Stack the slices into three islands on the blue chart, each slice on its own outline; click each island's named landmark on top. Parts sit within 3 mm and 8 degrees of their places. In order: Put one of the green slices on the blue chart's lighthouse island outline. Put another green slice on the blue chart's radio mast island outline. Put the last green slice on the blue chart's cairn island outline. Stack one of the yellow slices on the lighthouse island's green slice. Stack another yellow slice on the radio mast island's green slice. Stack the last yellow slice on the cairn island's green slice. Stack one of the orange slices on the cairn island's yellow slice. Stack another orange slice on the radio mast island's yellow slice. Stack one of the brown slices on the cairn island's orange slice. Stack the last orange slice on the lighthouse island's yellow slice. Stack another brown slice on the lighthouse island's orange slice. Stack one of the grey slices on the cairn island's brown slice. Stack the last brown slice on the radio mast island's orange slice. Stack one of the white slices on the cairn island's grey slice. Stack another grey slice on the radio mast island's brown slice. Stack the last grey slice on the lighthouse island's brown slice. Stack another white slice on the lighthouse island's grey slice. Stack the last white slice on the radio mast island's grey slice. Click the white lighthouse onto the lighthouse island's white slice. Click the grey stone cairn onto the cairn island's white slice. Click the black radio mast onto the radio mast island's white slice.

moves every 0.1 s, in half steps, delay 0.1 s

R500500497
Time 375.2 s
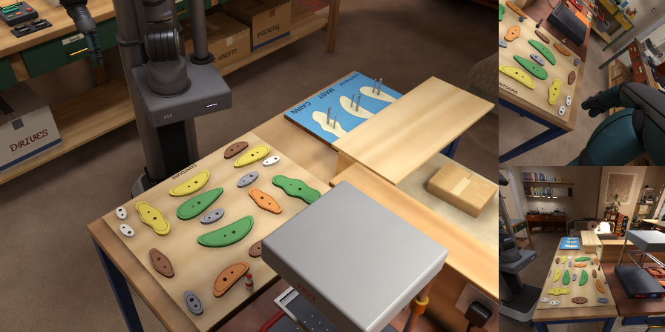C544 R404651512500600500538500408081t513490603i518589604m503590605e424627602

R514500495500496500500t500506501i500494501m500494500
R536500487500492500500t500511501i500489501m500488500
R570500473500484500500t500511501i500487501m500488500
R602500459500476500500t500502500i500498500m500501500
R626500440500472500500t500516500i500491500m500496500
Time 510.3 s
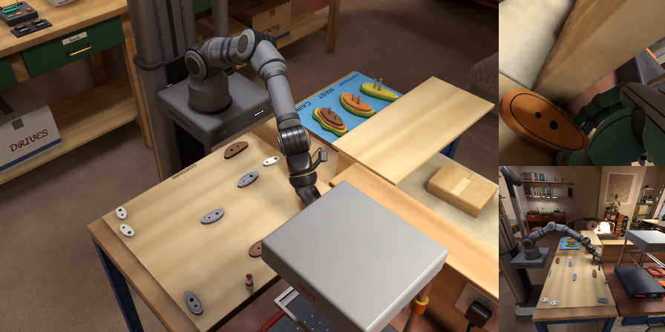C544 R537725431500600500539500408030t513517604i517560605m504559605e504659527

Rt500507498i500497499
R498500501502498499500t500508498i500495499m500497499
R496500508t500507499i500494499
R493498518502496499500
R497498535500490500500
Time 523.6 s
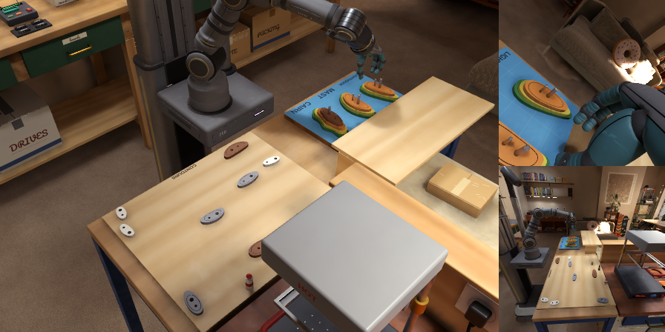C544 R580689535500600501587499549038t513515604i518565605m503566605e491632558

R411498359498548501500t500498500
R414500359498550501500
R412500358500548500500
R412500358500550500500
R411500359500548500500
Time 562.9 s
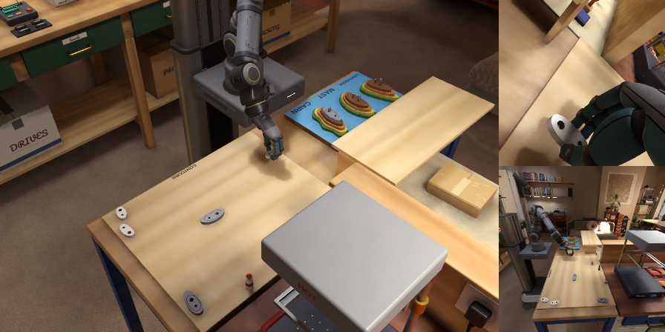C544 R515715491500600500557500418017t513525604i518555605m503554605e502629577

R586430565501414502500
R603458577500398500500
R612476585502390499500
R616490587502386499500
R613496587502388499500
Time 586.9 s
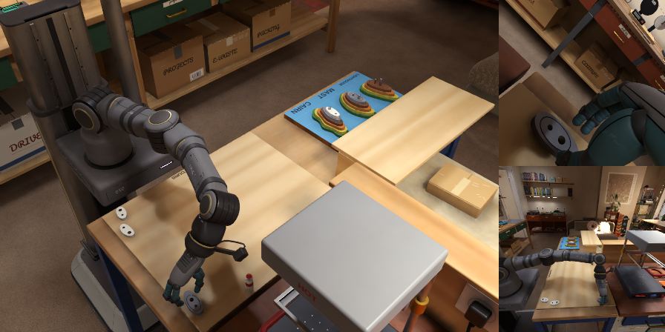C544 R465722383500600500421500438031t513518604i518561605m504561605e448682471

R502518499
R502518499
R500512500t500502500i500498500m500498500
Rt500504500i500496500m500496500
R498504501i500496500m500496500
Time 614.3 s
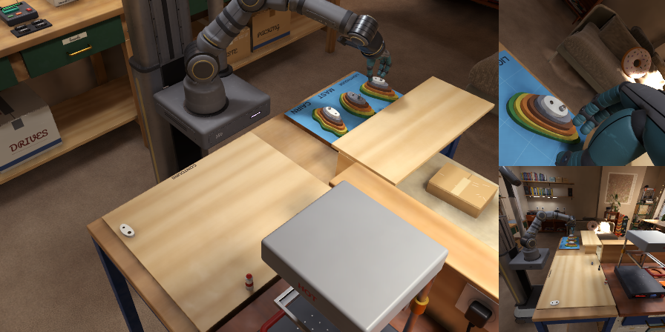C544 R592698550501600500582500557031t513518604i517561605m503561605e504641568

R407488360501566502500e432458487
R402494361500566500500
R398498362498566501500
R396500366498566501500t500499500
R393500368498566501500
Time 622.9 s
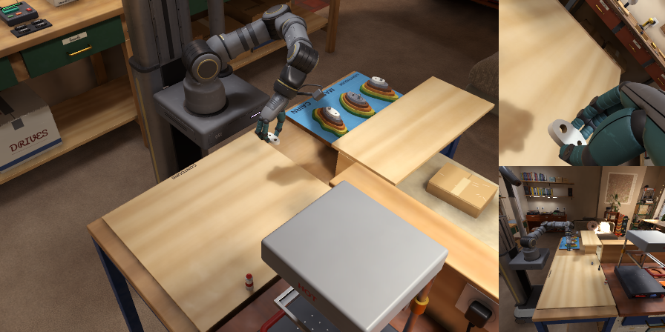C544 R513703490500600500419500441017t513524604i517554605m503553605e522670584

hold
hold
B500505500
B500515500
B500527500
B500537500
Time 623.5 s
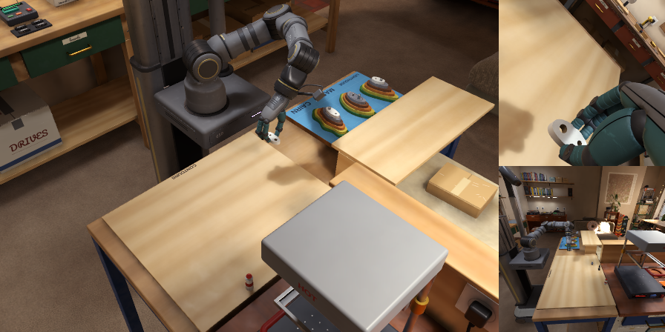C544 R514703491500600500419500442017t513524604i517554605m503553605e524670585

Rt501519493m500495498 B500546500
B500554500
B500561500
B500566500
B500569501
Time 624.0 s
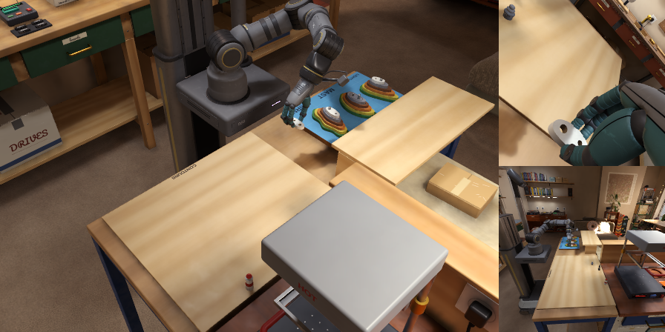C544 R533703507500600500419500442017t512525604i517555605m503554605e543670601

B500570501
B500570500
B500567500
B500563500
B500557500
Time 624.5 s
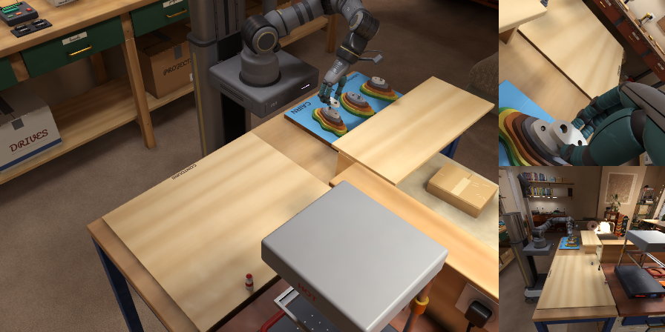C544 R563703534500600500419500442017t512525604i517555605m503554605e575670630

B500550500
B500540500
B500530500
B500520500
hold
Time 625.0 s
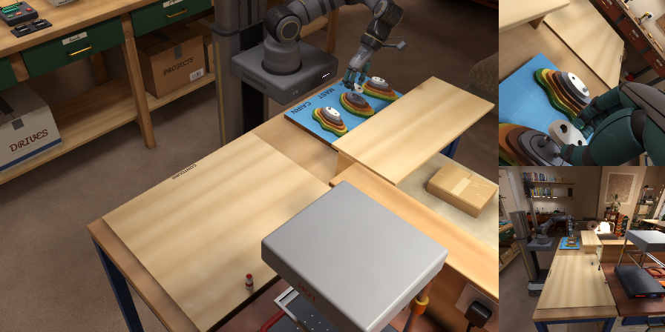C544 R580703548500600500419500442017t512525604i517555605m503554605e589670642

hold
hold
hold
hold
hold
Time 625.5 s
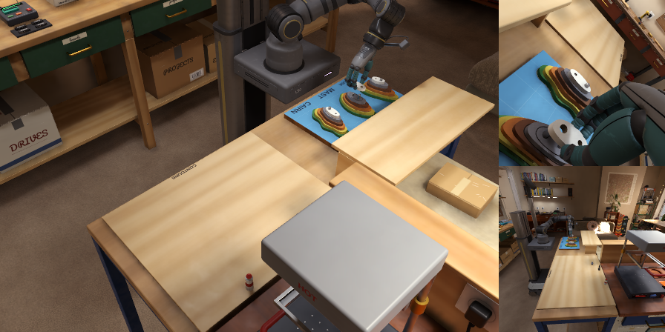C544 R580703549500600500419500442017t512525604i517555605m503554605e590670643

hold
R495504494
R490506490
R490510490
R494512492
hold
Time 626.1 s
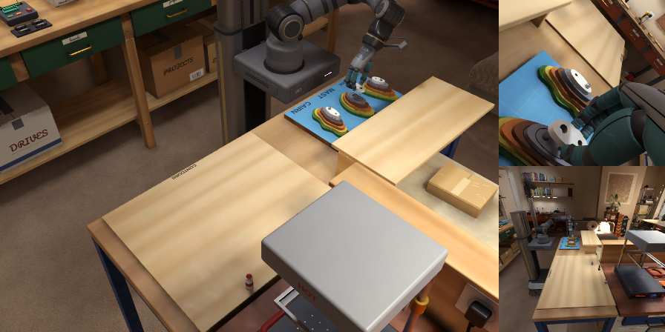C544 R579704548500600500419500442017t512525604i517555605m503554605e590670642

hold
hold
hold
R497502500500502500500
R499506498499504498500
R499510498499506498500
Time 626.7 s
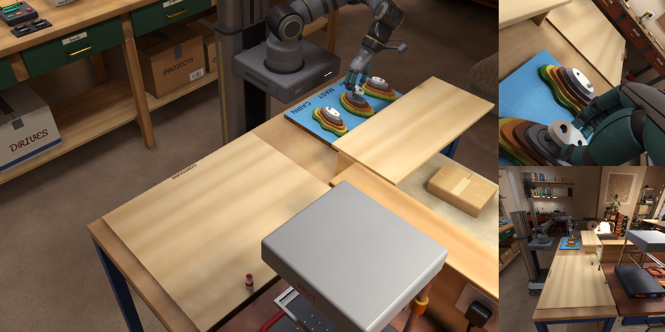C544 R579705547500600500418500442017t512525604i517555605m503554605e590670642

R499512498
R499514498
R499514498t503518494i500486495
R499514498
R499514498
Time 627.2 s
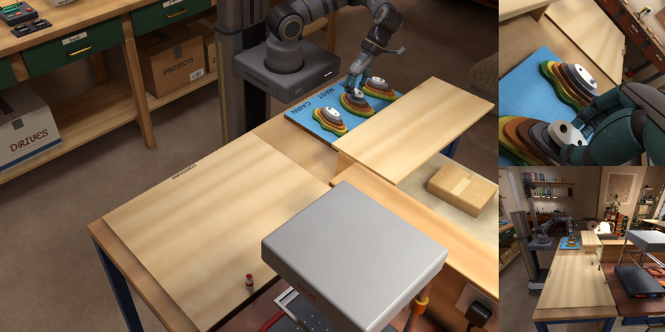C544 R579708547500600499417500444017t513525604i518554605m503554605e590672642

R499514498
R499512498
R499508498
hold
hold
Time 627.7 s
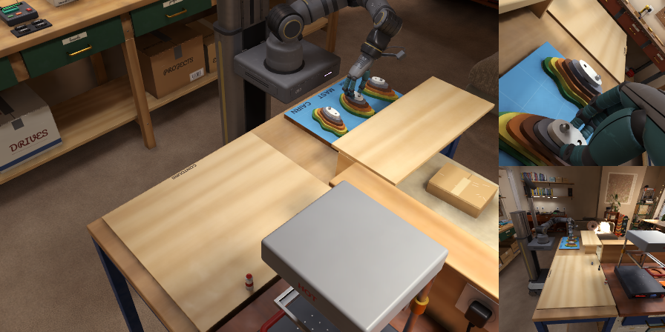C544 R579711547501600499417500444017t513525604i518554605m503554605e591673642

hold
Rt502513496i499490497m500496499
Rt500504499i500497499m500499500
Rt500499500i500501500m500501500
Rt500499500i500501500m500502500
Rt500499500i500502500m500502500
Rt500498500i500502500m500503500
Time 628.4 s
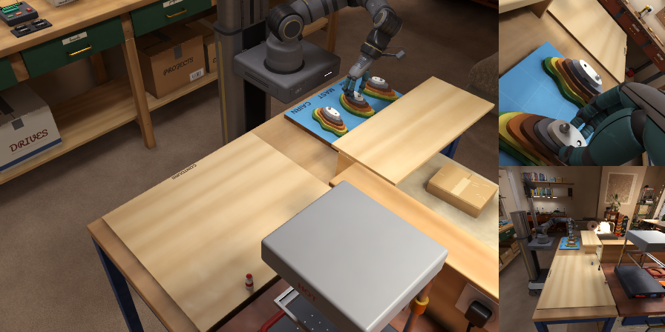C544 R579711547501600499417500444021t513522604i518556605m503555605e591673642

Ri500502500
hold
R499498498t500497500i500502500m500503500
R499488498t500496500i500504500m500504500
R499476498
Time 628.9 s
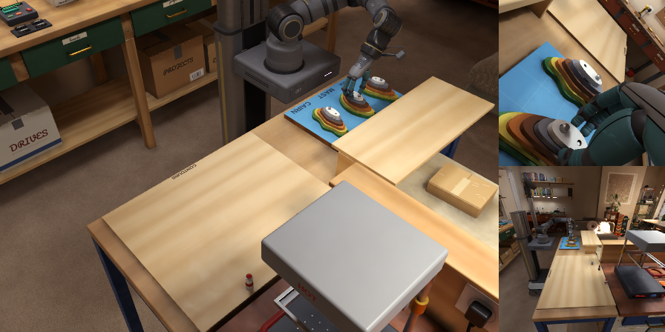C544 R579710547500600499417500444028t513519604i518560605m503560605e591672642

R499464498i499502500
R499462498t500497500i499502500m500503500
R499468498t500495500i500504500m500504500
R499478498t500496500
hold
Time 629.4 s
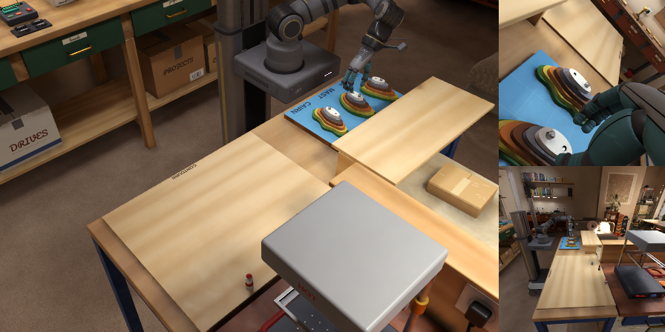C544 R579704548501600499417500444037t512515604i518564605m503564605e590670642

Ri500501500
R499498498
hold
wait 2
B500496500
B500488500
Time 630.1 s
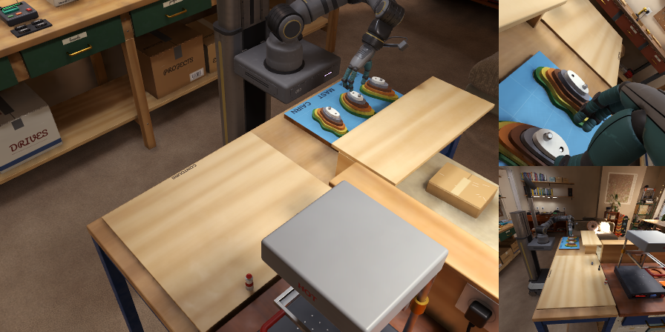C544 R579703548501600499417500444040t512513604i518566605m503565605e590669641

B500480500
R496500495 B500472500
B500465500
B500458500
B500452500
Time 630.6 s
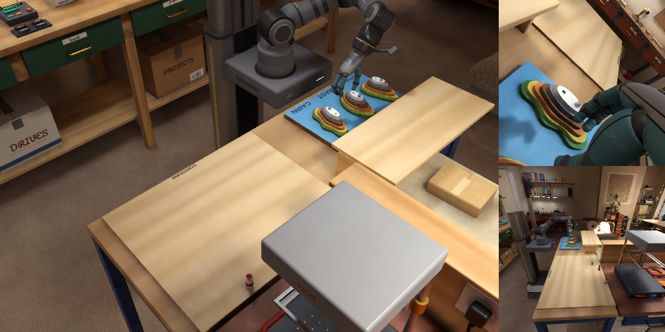C544 R567703537500600499417500444040t512513604i518566605m503565605e578669631

B500446500
B500441499
B500437499
B500433500
B500429500
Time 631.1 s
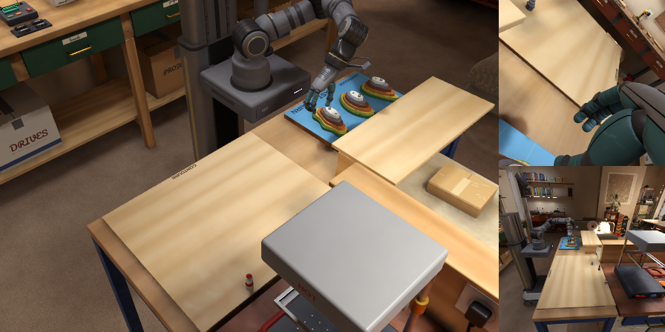C544 R546703519501600499417500444040t512513604i518566605m503565605e560669615

B500427500
B500426500
B500425500
B500425499
B500427499
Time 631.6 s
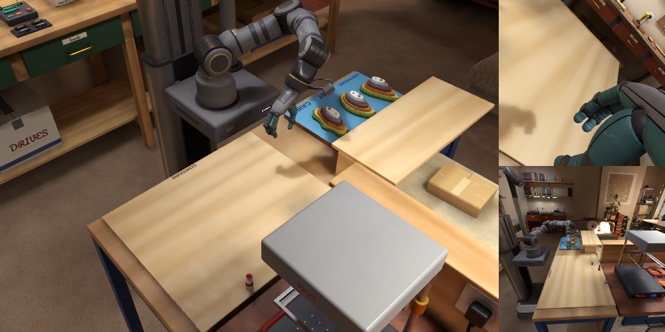C544 R514703491501600499417500444040t512513604i518566605m503565605e525669585

B500429500
B500432500
B500436500
B500441500
B500446500
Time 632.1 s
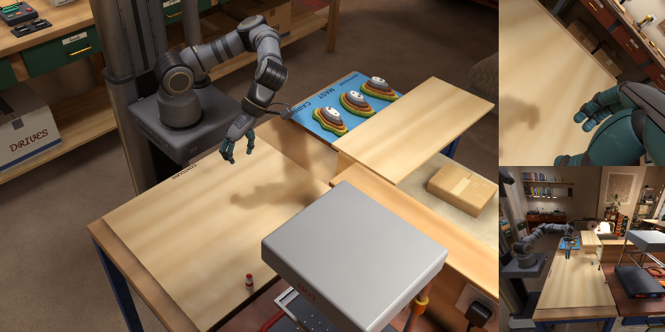C544 R490703470501600499417500444040t512513604i518566605m503565605e504669566

B500451500
B500457500
B500465500
B500472499
B500480499
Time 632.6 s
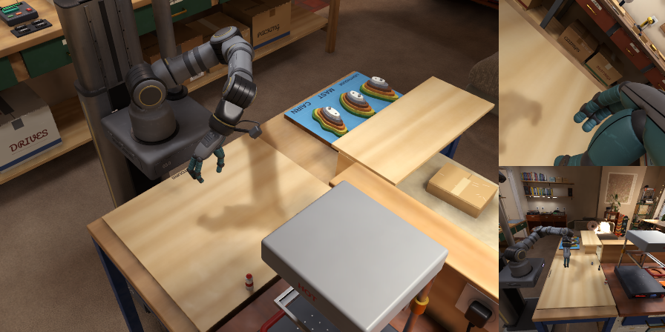C544 R472703454501600499417500444040t512513604i518566605m503565605e483669548

B500487500
hold
hold
hold
hold
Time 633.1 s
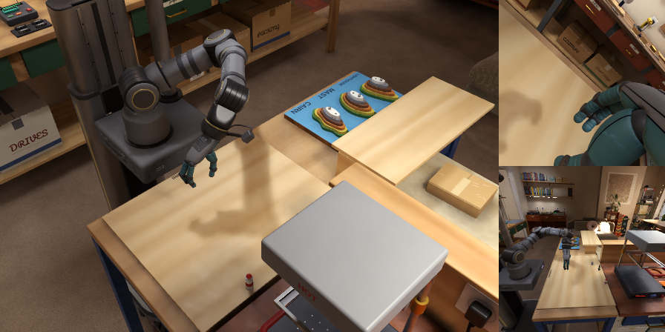C544 R470703452501600499417500444040t512513604i518566605m503565605e481669546

hold
R508500478500488500500
R520500451500474500500
R540500411500452500500
R556500380500434500500
R566500357500422500500e493464399
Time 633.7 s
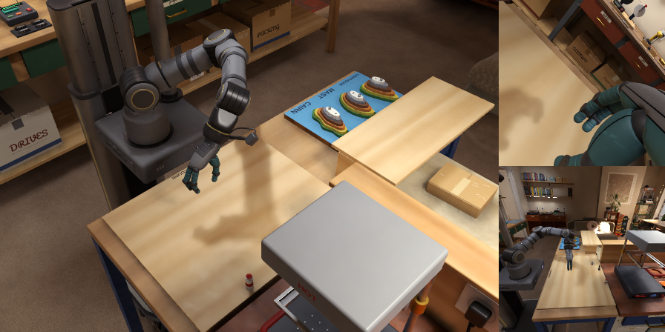C544 R474703442500600500428500431040t512513604i518566605m503565605e481665538

R570500349500418500500
R571500346499416498500
R569500350499418498500
R564506364498424497500
R556516380498432497500
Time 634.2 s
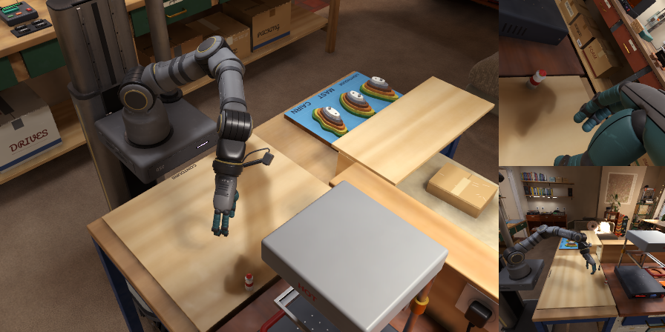C544 R489704411499600501480501402040t512513604i518566605m503565605e475660510

R544534403498446497500
R534552423499458498500
R522566447499470498500e485544441
R515570468499480498500
R508560484
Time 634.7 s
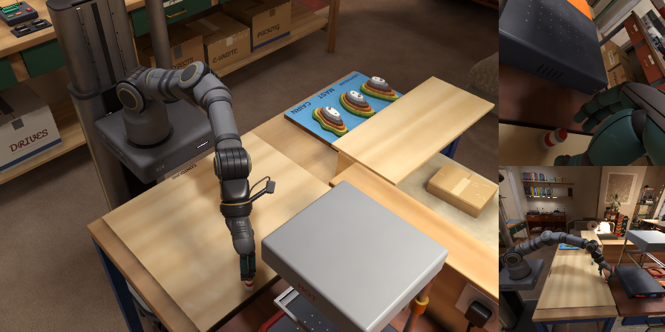C544 R497711393499600501513501401040t512513604i518566605m503565605e469666494

R504544492
R500524497
hold
hold
R500500500
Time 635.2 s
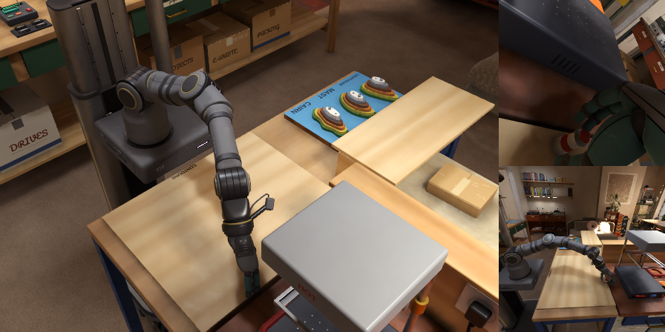C544 R498720391500600500518500402040t512513604i518566605m503565605e469670492

hold
R500502500t500503500i500497500m500497500
R500508500t500505500i500495500m500495500
R500516500500498500500i500495500m500495500
R500518500t500504500i500495500m500495500
R500514500t500506500i500493500m500493500
R500508500t500511500i500489500m500489500
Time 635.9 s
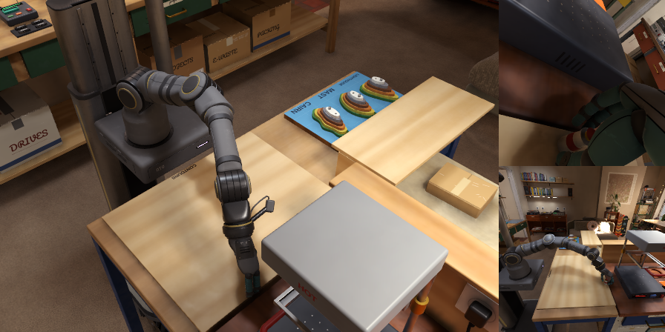C544 R498723391500600500518500402028t513518604i518559605m503559605e470670492

R498504501t500511500i500495500m500495500
Rt500504500i500494500m500494500
Rt500499500i500498500m501498500
R499500498t500504498i499495498m501496498
Rt501510497i499494498m501496498
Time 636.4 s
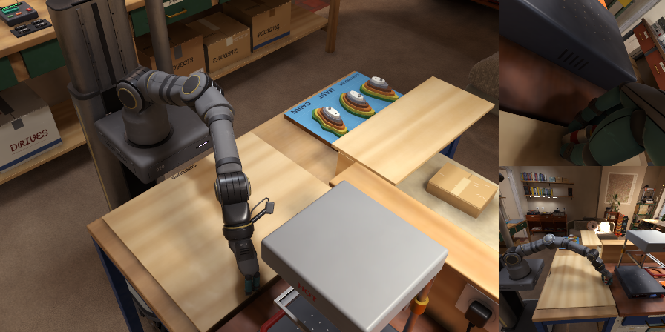C544 R498724391500600500518500402013t513525605i518550606m503551606e470670492

Rt501514496i499493498m500496498
R500496500t501511497i500495499
R500476500t500509498i500496499
R502448506500498500500
R512412529500490500500
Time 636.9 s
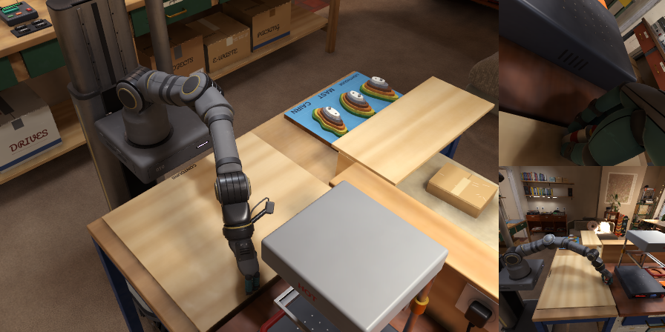C544 R498723391500600500518500402011t513527604i518549605m503551605e470670492

R526392556500482500500
R543394588500472500500
R553410611500464500500e503426589
R562432629500458500500t500510497i500495498
R565448639502456499500t501511496i500494497m500495498
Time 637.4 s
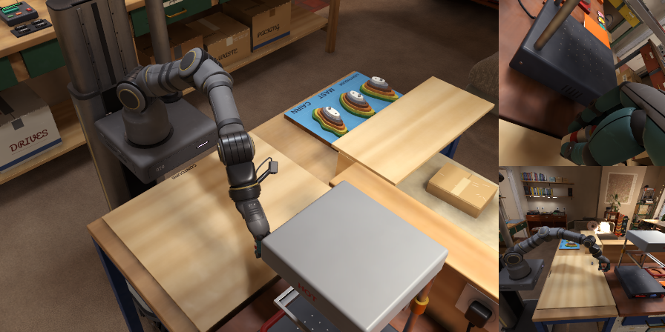C544 R506701407500600499536499407011t513527605i518549605m503551605e469654507

R570462646503454500500t501512495i500493497
R571472647503454500500t501512496
R572480649501452502500e471456580
R572484649500452500500e469462575
R571488650500452500500e469470565
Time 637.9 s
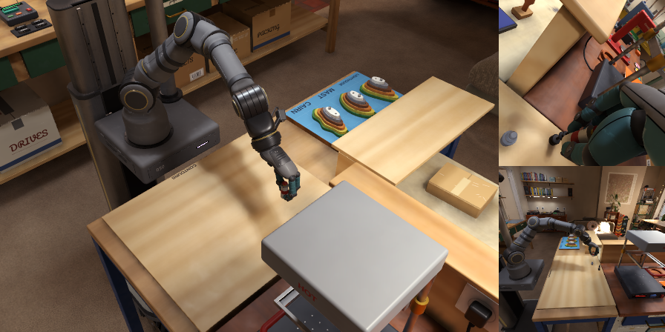C544 R520694435500600500563500422010t513527604i518549605m503551605e465644523

R572492649502452499500e468474553
R571494647503452500500
R571496647501452502500
R572498649501452502500
R572498649500452500500t500507498i499497499m501496498
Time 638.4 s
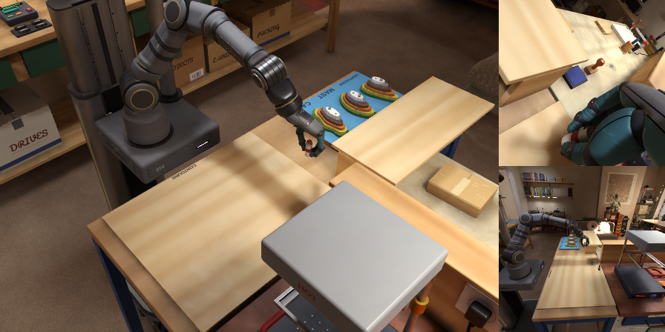C544 R538693471500600500588500452010t513528604i518549605m503551605e458638537

R572498649502452499500t500509497i499496499m501495498e501504527
R571498647502452499500t500511497i499495498e508510527
R571500647502452499500t500509497e518518524
R571500647500452500500t500508498i500496499
R570498646502452499500
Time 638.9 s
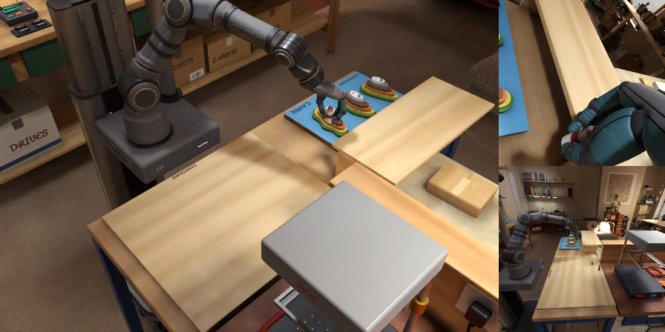C544 R554693504500600500599500487010t513527604i518549605m504551605e460640542

R567498638502454499500
R558498624502460499500t501510497i499495498
R553500608502464499500t501512496i499494498
R543500588502472499500t501513496m500494498
R533500568502478499500t501511496i500495498m500495498
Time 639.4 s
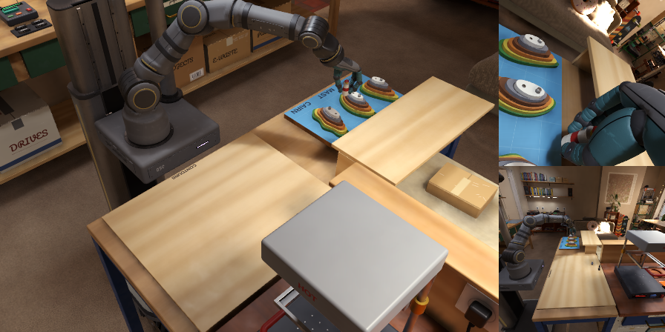C544 R568693532500600500598500518010t513527604i518549605m504551605e468648544

R522498548500484500500t501509497i500496498
R515498532500488500500t500508498i500497499
R508498517
hold
Ri499496499
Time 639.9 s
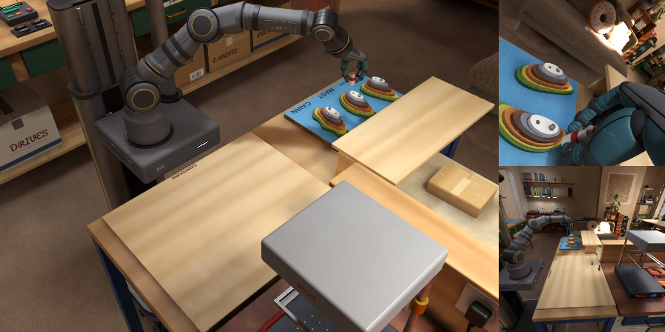C544 R573693541500600500596500528010t513527604i518549605m503551605e471651543

R499498498502500499500
hold
hold
B500501500
B500509500
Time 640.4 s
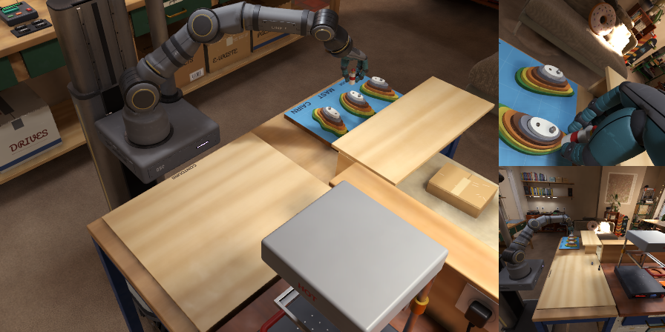C544 R573693541500600500596500528011t513527604i518549605m503551605e471651543

B500523500
R503502500 B500539500
B500550500
B500557500
B500557500
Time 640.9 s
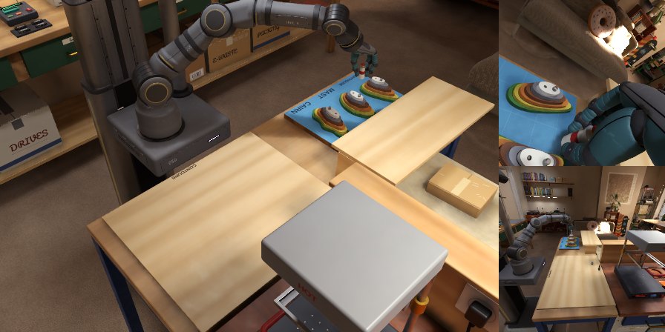C544 R586693552500600500596499528011t513527604i518549605m503551605e486651557

B500552500
B500541500
R496496495500500500500 B500526500
hold
hold
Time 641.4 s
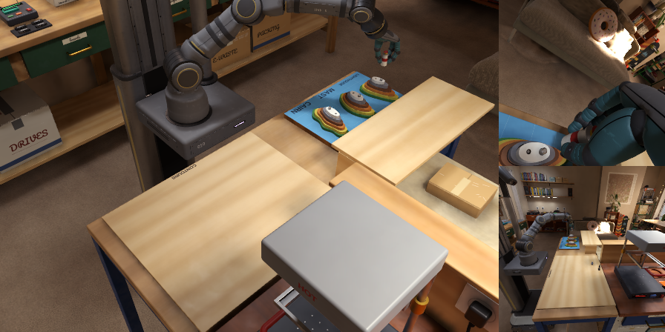C544 R602693567500600500596500528011t513527604i518549605m503551605e500651569

hold
hold
hold
hold
hold
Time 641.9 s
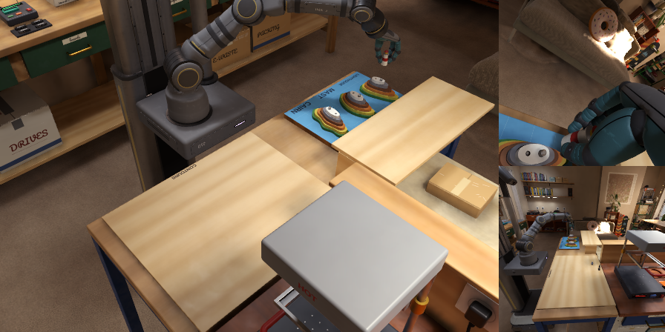C544 R602693566500600500596500528011t513527604i518549605m503551605e500652568

R499516498
R500532500
R500548500
R500550500
R500542497
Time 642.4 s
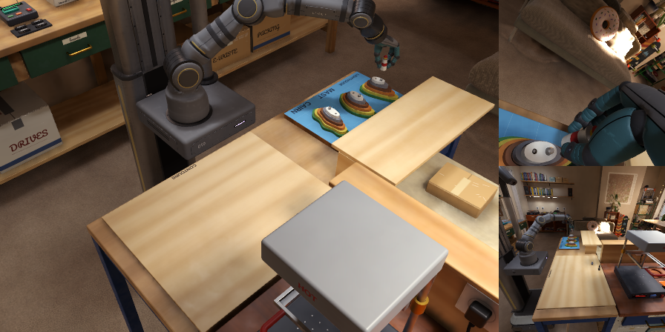C544 R602700566500600500596500528011t513527604i518549605m503551605e500652569

R500530497
R499516498
hold
hold
hold
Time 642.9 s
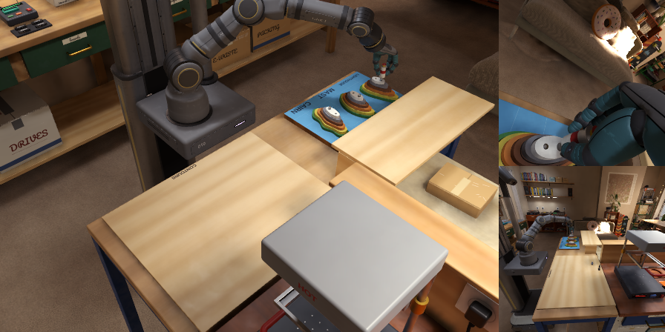C544 R602704566500600500596500528011t513527604i518549605m503551605e500652569

hold
hold
hold
R498496497
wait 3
R499500498
R500504500
R500508500
R500512500
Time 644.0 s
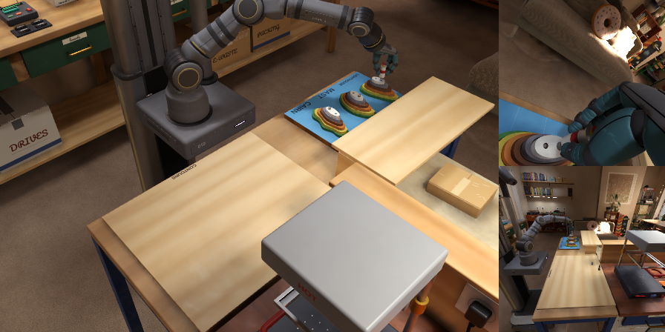C544 R602704566500600500596500528011t513527604i518549605m503551605e500652569

R500514497
R500514497
R499512498
hold
hold
